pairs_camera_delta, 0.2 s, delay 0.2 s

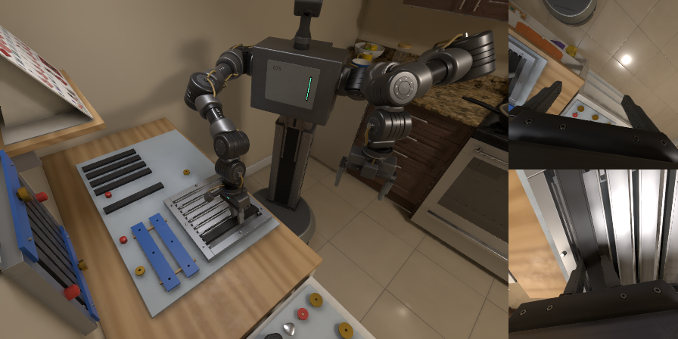R -60 170 891, 7 83 56, -65 -39 65, 29. L 298 53 717, -4 75 66, 91 30 -28, 110. Base. Camera 1621, 4 -75 -66

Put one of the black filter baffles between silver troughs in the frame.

R: position x=+0 y=+7 z=+6 rotation rx=+5.9 ry=-3.1 rz=+4.0 grip=-9 | L: position x=+0 y=+0 z=+0 | base forward=+0 left=+0 turn_left=+0.0
